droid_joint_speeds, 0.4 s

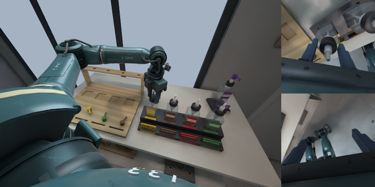R joints 141 75 -111 115 -66 110 -118, 339 -351 1151, 0 0 -100, -34 -94 0, 110. L joints 94 57 -95 108 -88 88 30, 441 258 973, 0 0 -100, -35 -94 0, 48. Torso joints 402. Base. Head 39 40. Camera 95 54 1339, 59 48 -65, 64 -77 0

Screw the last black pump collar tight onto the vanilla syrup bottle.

[0.00, 0.00, 0.00, 0.00, 0.00, 0.00, 0.00, 0.00, 0.03, -0.01, -0.02, -0.01, 0.01, 0.01, 2.18, 0.56, -0.001, 0.000, 0.000, 0.000, 0.00, 0.00]
